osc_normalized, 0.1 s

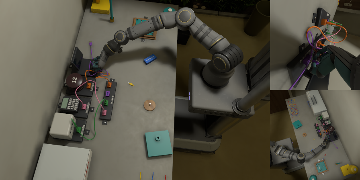R 696 13 42, 83 0 -56, -3 100 -4, 1, tips 14 29 90, 17 48 92, 5 38 53. Base. Camera 437 622 1047, 2 -44 -90, -99 -12 4

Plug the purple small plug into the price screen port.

[0.000, 0.000, 0.000, 0.000, 0.000, 0.000, 1.00, -0.001, -0.006, 0.003, 0.000, 0.000, 0.000, 0.000, 0.000, 0.000, 0.000, 0.000, 0.000]
